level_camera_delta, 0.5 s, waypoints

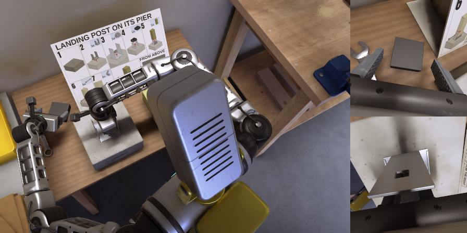R -172 1051 452, 0 100 0, -51 0 86, 26. L -380 1085 520, 9 71 70, 99 0 -13, 89. Base. Camera 1914, 7 90 43, 100 -7 0

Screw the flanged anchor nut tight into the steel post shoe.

R500500500500490500480 L500500500 B500500500
